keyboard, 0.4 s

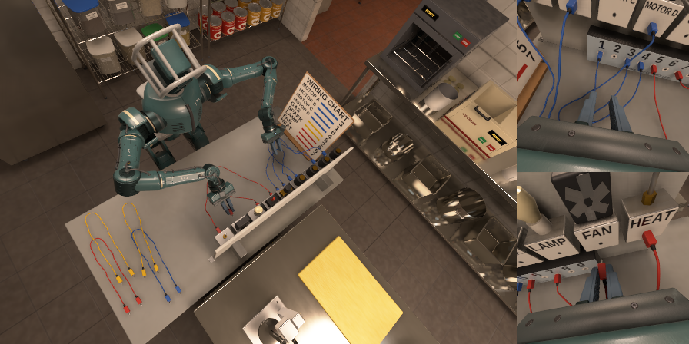R 79 1098 292, 46 68 -57, -78 0 -62, 13. L 322 1139 641, 46 68 -57, -78 0 -63, 24. Base. Camera 1267, 17 90 40, 98 -19 0

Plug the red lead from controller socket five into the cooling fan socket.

R> d1 s2 x13
